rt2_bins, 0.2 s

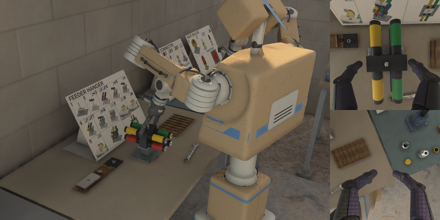R 388 -367 243, 34 -6 -94, -17 -99 0, 34, tips 0 -26 146, 0 25 146. L 411 121 122, 31 8 -95, 28 -96 1, 106, tips 0 62 146, 0 -60 147. Base. Camera -615 1138 894, 61 -67 -43, -72 -69 4

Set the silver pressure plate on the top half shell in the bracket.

0 128 128 128 128 128 128 187 128 128 128 128 128 128 129 128 135 128 128 128 41 128 128 128 128 128 128 128 128 128
